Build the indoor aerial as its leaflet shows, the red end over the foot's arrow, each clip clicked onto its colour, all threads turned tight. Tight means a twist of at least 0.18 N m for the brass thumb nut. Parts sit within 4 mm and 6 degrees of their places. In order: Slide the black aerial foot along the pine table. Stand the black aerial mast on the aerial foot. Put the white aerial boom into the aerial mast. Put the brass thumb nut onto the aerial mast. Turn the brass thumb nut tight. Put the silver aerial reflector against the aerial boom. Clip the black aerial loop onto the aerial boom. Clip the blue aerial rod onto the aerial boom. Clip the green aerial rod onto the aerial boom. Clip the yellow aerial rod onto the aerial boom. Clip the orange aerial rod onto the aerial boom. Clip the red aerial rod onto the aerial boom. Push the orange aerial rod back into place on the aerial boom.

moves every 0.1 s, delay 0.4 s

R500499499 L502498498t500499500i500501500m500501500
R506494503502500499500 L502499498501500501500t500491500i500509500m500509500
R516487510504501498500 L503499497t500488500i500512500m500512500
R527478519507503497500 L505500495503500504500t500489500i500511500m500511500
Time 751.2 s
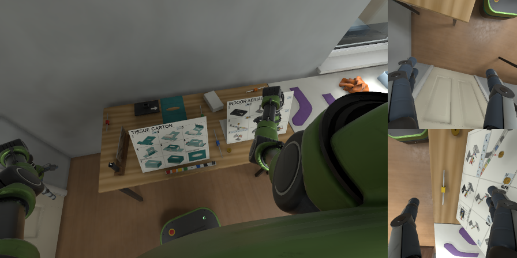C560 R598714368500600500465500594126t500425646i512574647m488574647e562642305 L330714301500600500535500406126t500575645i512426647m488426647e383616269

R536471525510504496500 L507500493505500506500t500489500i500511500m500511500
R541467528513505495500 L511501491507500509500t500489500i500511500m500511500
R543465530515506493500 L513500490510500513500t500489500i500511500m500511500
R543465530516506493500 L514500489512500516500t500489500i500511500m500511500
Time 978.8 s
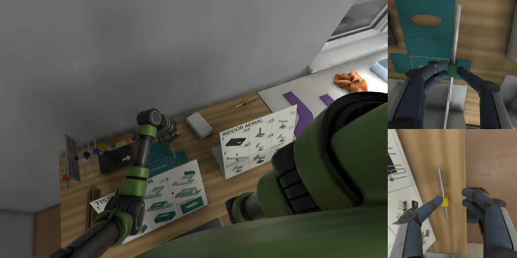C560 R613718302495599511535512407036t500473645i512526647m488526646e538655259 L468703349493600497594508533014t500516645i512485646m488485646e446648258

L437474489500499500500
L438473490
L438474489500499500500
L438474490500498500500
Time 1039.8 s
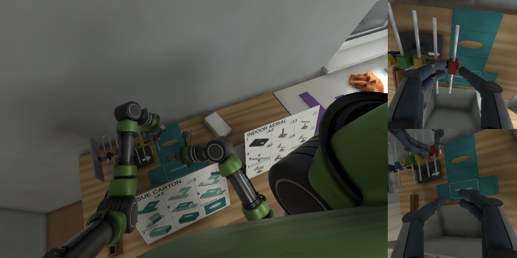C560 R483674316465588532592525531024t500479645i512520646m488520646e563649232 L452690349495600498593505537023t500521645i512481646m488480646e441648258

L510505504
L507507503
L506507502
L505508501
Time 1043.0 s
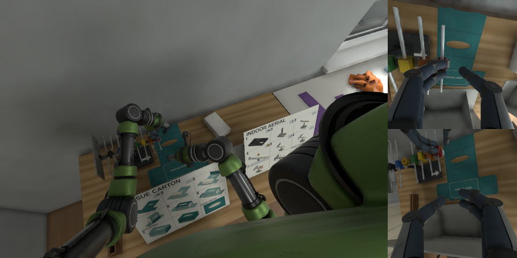C560 R483674317465588532592525531024t500479645i512520646m488520646e562649233 L457692353506600504592493538022t500521646i512482647m488482646e440648259

L494481496i500511498m500509498
L495475496t500511499i500483496m500481495
L498471497t500508499i500486497m500484497
L499467498t500502498i500492497m500491497
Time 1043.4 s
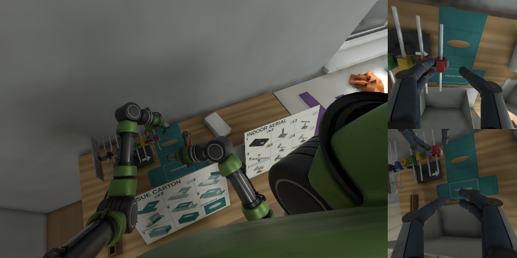C560 R483674316465588532592525531024t500479645i512520646m488520646e563649232 L457690351506600502592494538048t500521646i512456651m488456651e441648258

L500459499t500506500i500499498m500500498
L500454500i500507499m500507499
L500457499i500510499m500510499
L500466498i500510500m500511500
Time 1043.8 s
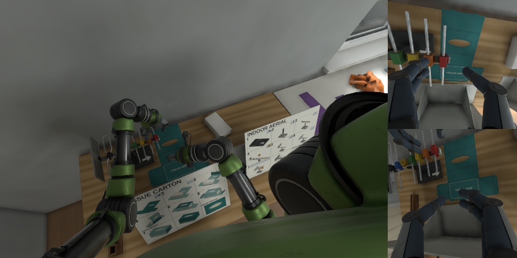C560 R483673316465588532592525531024t500479645i512520646m488520646e563649232 L456683351507600503592493538063t500528645i512448649m488447649e440648258

L500477498i500511500m500511500
L500487499i500511500m500512500
Lt500497500i500501500m500501500
Lt500501501i500501500m500501500
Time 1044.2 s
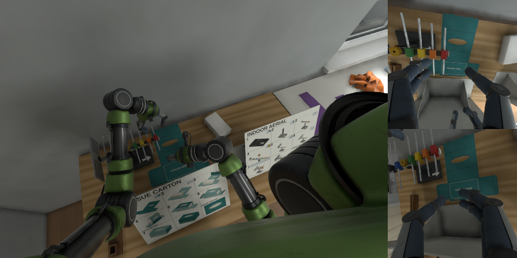C560 R483674316465588532592525531024t500479645i512520646m488520646e563649232 L456668351507600503592493538062t500533645i512455647m488453647e440646262

Lt500500501i500501500m500501500
Lt500497499i500505499m500505499
Lt500501500i500504500m500505500
hold
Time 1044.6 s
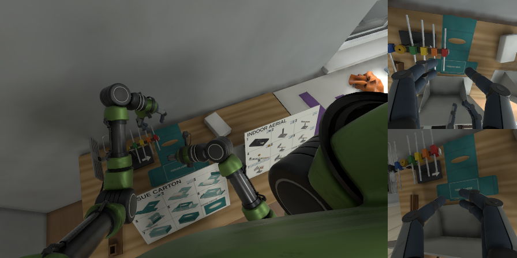C560 R483674316465588532592525531024t500479645i512520646m488520646e563649232 L456664351507600503592493538052t500533645i512464647m488463647e440645264

Li500501500
Lt500501500
hold
hold
hold
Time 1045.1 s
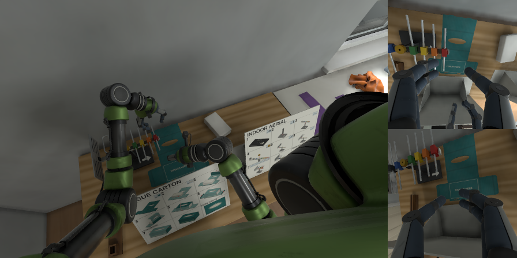C560 R483674316465588532592525531024t500479645i512520646m488520646e563649232 L456664351507600502592493538050t500533646i512467647m488467647e440645264

hold
hold
hold
hold
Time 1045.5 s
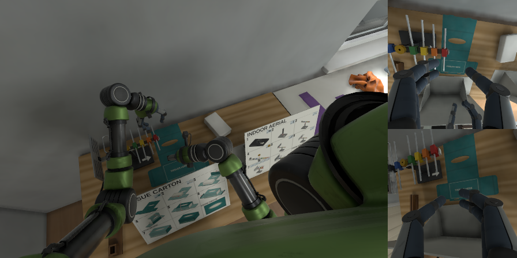C560 R483674316465588532592525531024t500479645i512520646m488520646e563649232 L456664351507600502592493538050t500534646i512467647m488467647e440645264

hold
hold
hold
hold
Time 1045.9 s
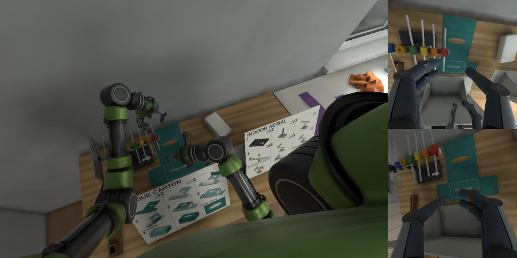C560 R483674316465588532592525531024t500479645i512520646m488520646e563649232 L456664351507600502592493538050t500534646i512467647m488467647e440645264

done
